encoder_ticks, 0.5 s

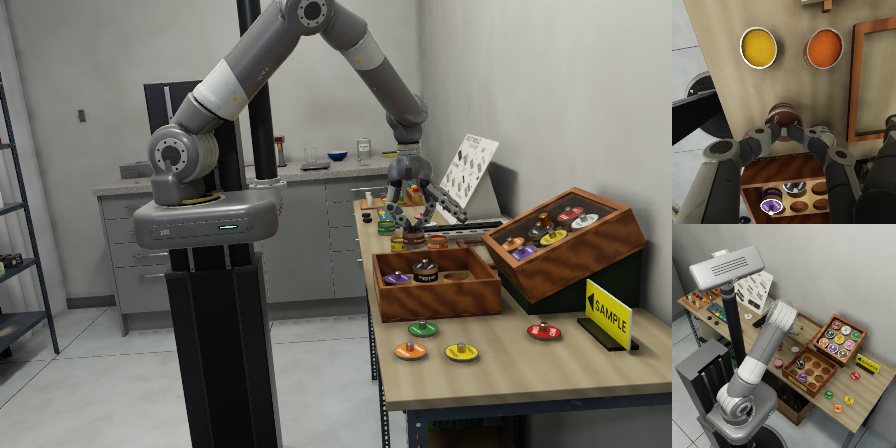R joints -80 41 41 104 -50 56 46, -132 512 111, 0 1 -100, 24 97 1, 7, tips 0 -16 175, 30 126 155, 0 14 177, -30 126 156. Torso joints 826. Base. Camera 1210 282 439, -97 2 -23, 4 100 -8
1143,2514,2509,3226,1480,2687,2571,7,0,-16,175,30,126,155,0,14,177,-30,126,156,826,0,0,2048

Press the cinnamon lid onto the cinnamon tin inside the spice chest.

1319,2372,2540,3330,1583,2692,2517,0,0,11,161,30,126,155,0,-27,152,-30,127,156,826,0,0,2048
